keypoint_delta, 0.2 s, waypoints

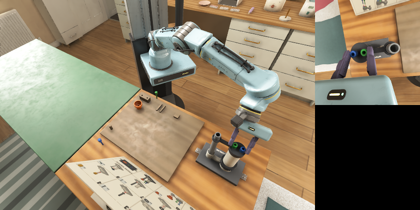R 207 512 246, -38 75 -54, -81 0 58, 41. Camera 701, -6 77 63, 100 8 0

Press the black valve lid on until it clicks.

R500514498491500506507500494
